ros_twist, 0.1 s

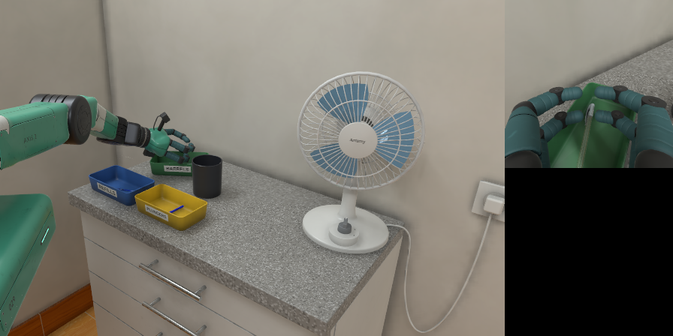R 402 751 71, 83 39 -39, 34 -92 -18, 14, tips 18 -15 130, 18 15 130, -18 15 130, -18 -16 131. Camera 372 -507 573, 16 90 -41, 99 -16 4

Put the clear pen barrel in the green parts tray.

twist: {linear: {x: -0.003, y: -0.008, z: 0.102}, angular: {x: 0.00, y: 0.00, z: 0.00}}
gripper: {position: 0.038}
thumb: {thumb_x: 0.000, thumb_y: -0.094, thumb_z: 0.020}
index: {index_x: 0.000, index_y: 0.114, index_z: 0.045}
middle: {middle_x: 0.000, middle_y: 0.114, middle_z: 0.045}
ring: {ring_x: 0.000, ring_y: -0.114, ring_z: 0.045}
